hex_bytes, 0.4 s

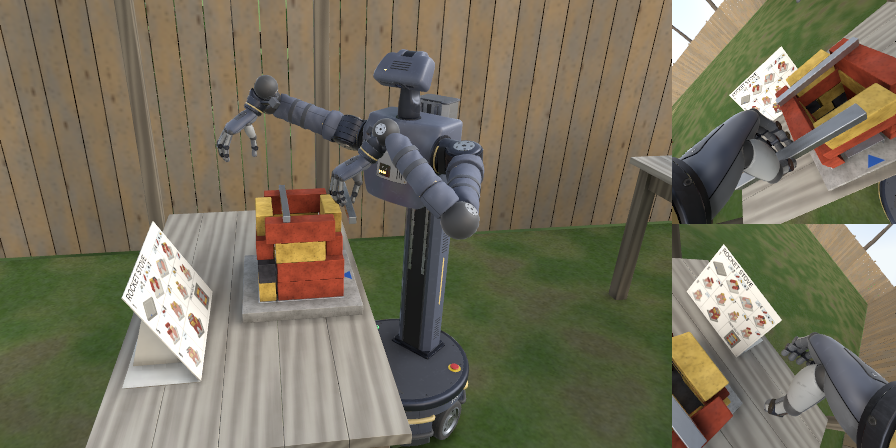R -295 528 1621, 0 100 0, -87 0 -50, 75, tips 15 2 124, 21 92 126, 4 92 126, -13 92 122, -27 90 109. L 28 593 1423, -1 100 0, 99 1 13, 14, tips 15 -28 124, 24 -57 125, 4 -58 125, -12 -58 122, -27 -54 109. Base. Camera 951, 0 43 90, 100 0 0

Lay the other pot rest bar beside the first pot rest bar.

800800800800800800389800800800800800800800800800800800800800800800BC0593789800800800FFA8117FE8008008008007FA7F680E800800800800800800800800800
